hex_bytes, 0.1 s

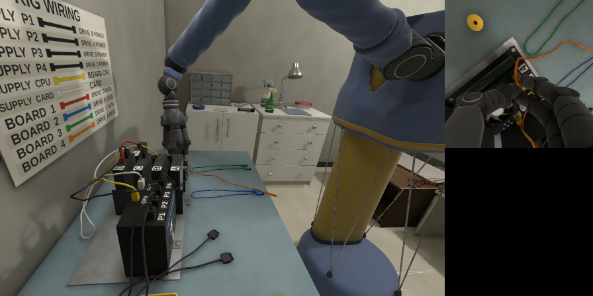R -154 353 697, 15 94 -29, 81 -29 -52, 0, tips 0 -9 175, 15 10 178, -15 3 176. Base. Camera 1231, 3 41 91, 100 -7 0

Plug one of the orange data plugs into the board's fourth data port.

7F380681184787B7EAFFF800800800800800800800800800800800800
